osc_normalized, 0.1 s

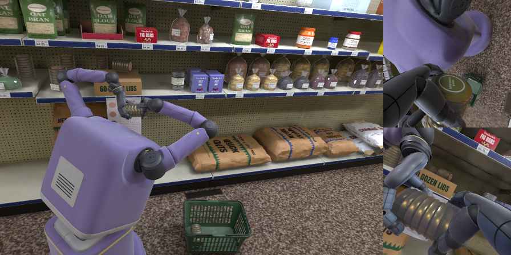R 453 99 939, 6 54 -84, 60 65 47, 81, tips 18 -11 104, 26 86 107, 7 86 107. L 403 152 928, 67 -29 -69, 71 52 47, 83, tips 16 11 104, 26 -88 107, 7 -88 107. Camera -426 -884 1539, 72 51 -47, 62 -78 9

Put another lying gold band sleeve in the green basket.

[0.000, 0.000, 0.000, 0.000, 0.000, 0.000, -0.60, 0.000, 0.000, 0.000, 0.000, 0.000, 0.000, 0.000, 0.000, 0.000, 0.000, 0.000, 0.000, 0.000, 0.000, 0.000, -0.66, 0.001, 0.058, -0.006, 0.000, -0.110, 0.017, 0.000, -0.071, 0.000]
